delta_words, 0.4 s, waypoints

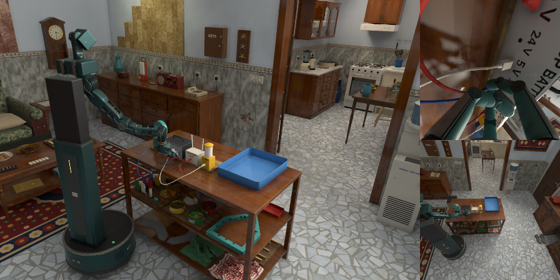R -241 984 2032, 51 74 44, 65 -67 36, 19, tips 0 30 106, 1 0 145, -20 12 156. Base. Camera 1040, 1 39 92, 100 -3 0

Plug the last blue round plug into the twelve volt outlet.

R up 2 away 4 tipaway 4 cw 5 tipleft 1 close 15t500500500i494496495m519489491 B500500500
